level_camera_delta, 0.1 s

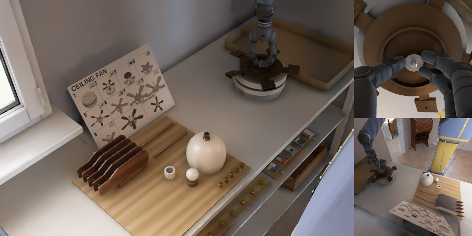R 350 1054 1561, 4 100 -1, 97 -4 -25, 25, tips 0 -25 177, 15 23 178, -15 22 178. Base. Camera 1996, -2 66 75, 100 3 0

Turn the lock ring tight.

R501500502500551500485t500508497i500494498m500493498 B500500500
